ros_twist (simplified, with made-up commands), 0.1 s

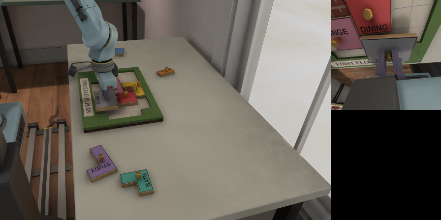R 138 -367 63, -1 0 -100, -99 -13 1, 12. Base. Camera -656 -313 537, 78 -26 -57, -29 -96 4

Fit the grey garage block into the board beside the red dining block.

twist: {linear: {x: 0.009, y: 0.002, z: -0.009}, angular: {x: 0.00, y: 0.00, z: 0.09}}
gripper: {position: 0.000}
cmd_vel: {linear: {x: 0.000, y: 0.000}, angular: {z: 0.00}}
